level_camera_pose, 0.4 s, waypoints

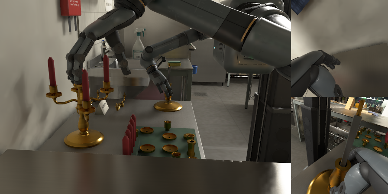R 124 401 1360, 43 90 6, 18 -2 -98, 36, tips 16 19 124, 26 71 125, 6 71 125, -14 43 56. L -94 119 556, 0 100 0, 86 0 51, 96, tips 17 13 122, 29 -106 123, 6 -107 125, -18 -107 121. Base. Camera 1280, 0 30 95, 100 -1 0
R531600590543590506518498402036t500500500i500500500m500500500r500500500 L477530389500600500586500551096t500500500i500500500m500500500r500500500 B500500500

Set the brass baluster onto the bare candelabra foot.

R531604590543590506519498402022t500503499i500499500m500499499
